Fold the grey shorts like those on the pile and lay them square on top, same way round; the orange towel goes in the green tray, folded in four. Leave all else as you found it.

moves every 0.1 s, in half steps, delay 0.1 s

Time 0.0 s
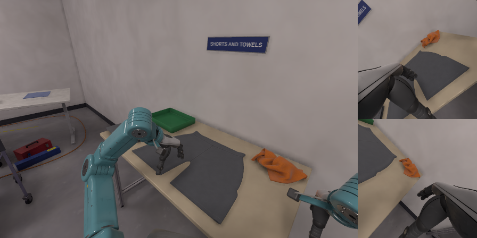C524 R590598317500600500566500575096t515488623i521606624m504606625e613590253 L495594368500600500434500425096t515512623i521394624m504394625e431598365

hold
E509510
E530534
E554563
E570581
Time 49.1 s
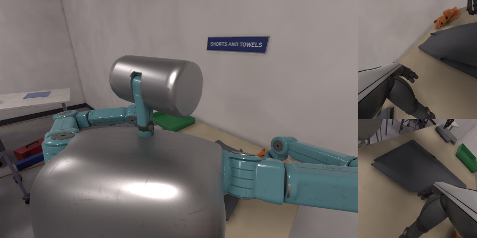C524 R591632377524594475435535568096t515488623i521606624m504606625e614560309 L473617433500600500428500431090t515506624i521401626m504401625e383576410

R498500517500498500500 L494500505500496500500 B497502493
R499500521500496500500 L491500507500496500500 B496503492
R499500524500494500500 L491500505501496502500 B496503490
R498500527 L489500506500496500500 B496504488
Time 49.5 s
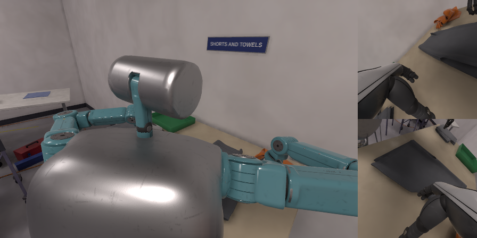C524 R591632377524594475435535567096t515488623i521606624m504606625e614562308 L473617433500600500428500431090t515506624i521401626m504401625e382576410

R498500530500496500500 L489500509500494500500 B495504487
R498500533500494500500 L486500509500494500500 B494504486
R498500535500492500500 L485500507500494500500 B494505485
R499500538500492500500 L485500510500492500500 B494505484
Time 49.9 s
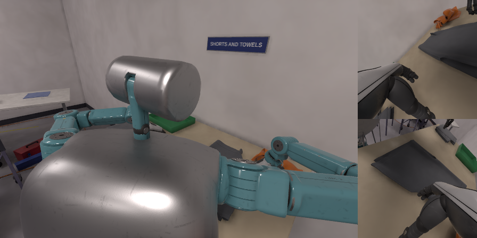C524 R591632377524594475435535568096t515488623i521606624m504606625e613566307 L473617432500600500428500431090t515506624i521401626m504401625e383576411

R496500541501492499500 L482500513500492500500 B493505483
R496500544501492499500 L484500512500492500500 B493506482
R497500544500492500500 L483500511500492500500 B492506481
R496500548500492500500 L480500514500492500500 B492506480
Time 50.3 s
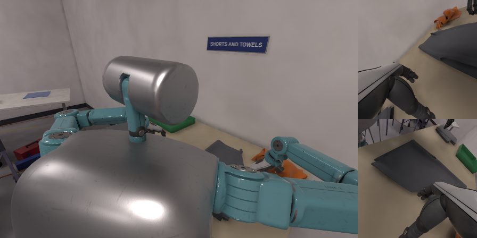C524 R591632378524594475435535567096t515488623i521606624m504606625e611570306 L473617432500600500428500431090t515506624i521401626m504401625e382576412

R496500549500492500500e503514548 L480500514500492500500 B492507479
R495500551500492500500 L479500513500490500500 B492507478
R496498554501490499500 L478500515500490500500 B491507477
R497500554501490499500 L479500514500490500500 B491507477
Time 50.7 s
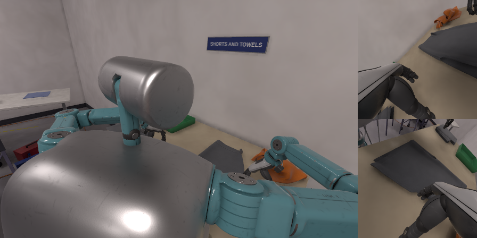C524 R590632378524594474435535567096t515488623i521606624m504606625e607574306 L473617433500600500428500431090t515506624i521401626m504401625e382576414

R496500553500490500500 L480500514502490501500 B491508477
R496500554500490500500 L477500515502490501500 B491508477
R496500556500490500500 L477500515500490500500 B490507477
R497500556501490498500 L479500514500490500500 B490507476
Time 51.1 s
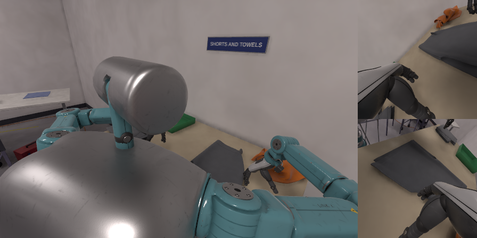C524 R590632378524594475435535567096t515488623i521606624m504606625e602578305 L473617433500600501428500430090t515506624i521401626m504401625e382575415

R496500555501490498500 L479500514500490500500 B491508476
R494500555500490500500 L477500515500490500500 B491508476
R494500557500490500500 L477500516500490500500 B491508476
R496500555501490498500 L478500514500490500500e481490492 B491507477
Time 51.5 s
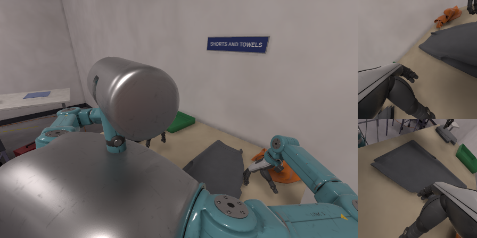C524 R590632378524594475434535567096t515488623i521606624m504606625e595580306 L473617432500600500428500430090t515506624i521401626m504401625e382575417

R497500553501490498500 L479500515500490500500 B491507477
R496500552500490500500 L479500515500492500500 B491507477
R495500551500490500500 L478500513500492500500 B491507478
R495500550500492500500 L480500511500492500500 B491507479
